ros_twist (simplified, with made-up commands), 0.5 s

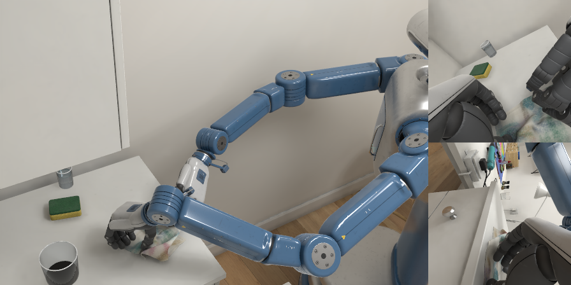R 805 503 25, 63 40 -67, -43 89 13, 36, tips 21 38 176, 30 95 178, 6 95 177, -18 96 173, -39 99 155. L 859 632 29, 0 0 -100, -94 34 0, 30, tips 22 -41 176, 30 -92 178, 6 -93 178, -18 -93 173, -40 -96 155. Camera 465 1552 1206, 15 -77 -62, -97 -23 5

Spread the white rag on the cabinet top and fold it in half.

right_twist: {linear: {x: 0.001, y: 0.000, z: -0.009}, angular: {x: 0.00, y: 0.00, z: 0.00}}
right_gripper: {position: 0.036}
right_thumb: {thumb_x: 0.003, thumb_y: -0.001, thumb_z: 0.002}
right_index: {index_x: 0.000, index_y: 0.000, index_z: 0.000}
right_middle: {middle_x: 0.000, middle_y: 0.000, middle_z: 0.000}
right_ring: {ring_x: 0.000, ring_y: 0.000, ring_z: 0.000}
right_little: {little_x: 0.000, little_y: 0.000, little_z: 0.000}
left_twist: {linear: {x: 0.001, y: 0.002, z: -0.010}, angular: {x: 0.00, y: 0.00, z: 0.00}}
left_gripper: {position: 0.031}
left_thumb: {thumb_x: 0.000, thumb_y: 0.003, thumb_z: 0.002}
left_index: {index_x: 0.000, index_y: 0.000, index_z: 0.000}
left_middle: {middle_x: 0.000, middle_y: 0.000, middle_z: 0.000}
left_ring: {ring_x: 0.000, ring_y: 0.000, ring_z: 0.000}
left_little: {little_x: 0.000, little_y: 0.000, little_z: 0.000}
